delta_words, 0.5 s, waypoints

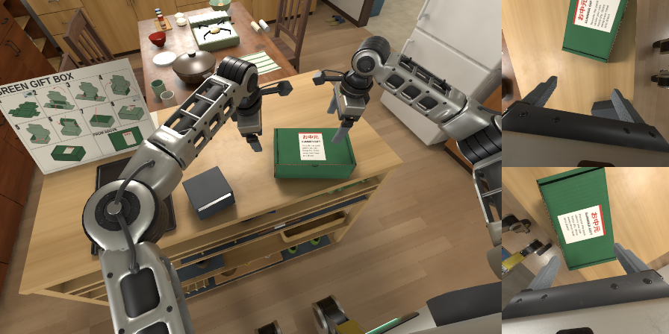R 210 481 482, -11 99 8, 6 -7 100, 100. L -8 446 440, 15 94 30, 0 30 -95, 101. Base. Camera 662, -4 81 58, 100 5 0

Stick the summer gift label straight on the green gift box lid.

R right 88 up 37 near 24 tipaway 3 tipleft 1 L right 0 tipaway 0 close 1 B500500500
